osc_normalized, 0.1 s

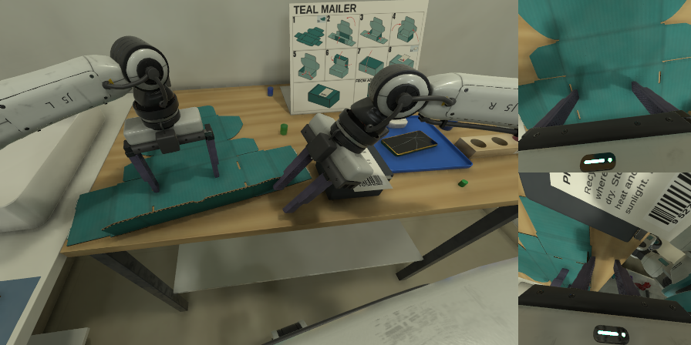R 373 -151 35, 9 51 -86, -99 -3 -12, 45. L 502 46 15, 1 0 -100, 3 -100 0, 128. Base. Head -17 49. Camera 142 -23 402, 63 -19 -75, -29 -96 0

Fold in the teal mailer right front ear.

[0.065, 0.031, 0.008, 0.000, 0.000, 0.000, 0.30, 0.000, 0.000, 0.000, 0.000, 0.000, 0.000, -1.00, 0.000, 0.000, 0.000, 0.000, 0.000]
